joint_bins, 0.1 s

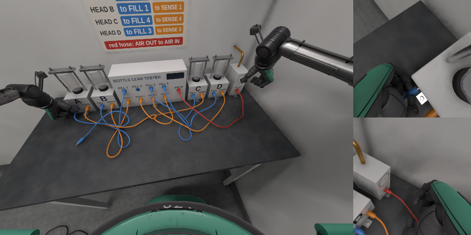R joints 86 57 -80 97 54 -91 121, 573 -318 1023, 27 24 -93, 24 -95 -17, 13, tips 17 27 106, 17 67 107, 7 43 74, -10 41 66, -21 39 60. L joints 80 73 -97 71 90 -53 97, 526 516 875, 32 -55 -77, -7 -82 56, 1, tips 16 -36 105, 18 -58 108, 6 -46 62, -10 -44 56, -22 -42 51. Torso joints 300. Base. Head 0 47. Camera 105 0 1351, 63 0 -78, 0 -100 0

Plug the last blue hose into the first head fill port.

128 128 128 128 128 128 128 34 128 128 128 128 128 128 128 128 128 128 128 128 128 128 128 128 128 128 127 128 128 128 0 128 128 128 128 128 128 128 128 128 128 128 128 128 128 128 128 128 128 128 128 128
